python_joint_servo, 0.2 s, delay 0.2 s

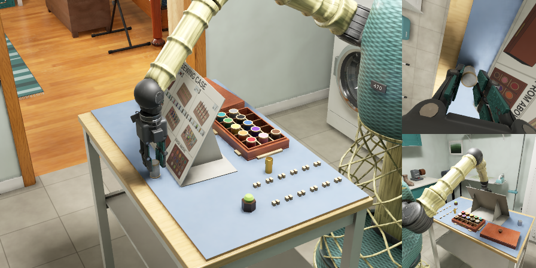R joints 124 12 14 75 -24 -52 111, 906 -256 66, 0 -1 -100, -99 13 0, 30. Torso joints 605. Base. Camera 1631 1027 1032, -49 -70 -51, -81 59 -3
arm.servo_j([2.161, 0.216, 0.240, 1.316, -0.425, -0.909, 1.932])
arm.gripper.move(0.030)
torso.move(0.605)
base.move(0.000, 0.000, 0.000)

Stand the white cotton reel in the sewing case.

arm.servo_j([2.189, 0.212, 0.239, 1.320, -0.415, -0.931, 1.931])
arm.gripper.move(0.026)
